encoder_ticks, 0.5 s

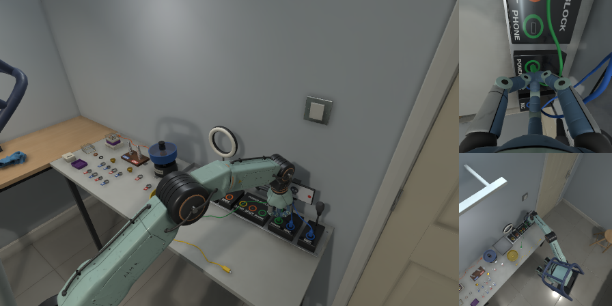R joints 17 42 55 7 61 8, 646 -190 87, 21 -1 -98, 87 -46 19, 0, tips 0 -8 146, 6 2 147, -6 2 147. Torso joints 177. Base. Camera -34 -437 818, 68 49 -54, 58 -82 -1
2247,2527,2675,2129,2741,2140,0,0,-8,146,6,2,147,-6,2,147,177,0,0,2048

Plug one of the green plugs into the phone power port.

2246,2546,2667,2131,2740,2139,0,0,-2,143,-5,-2,142,4,-3,142,176,0,0,2048
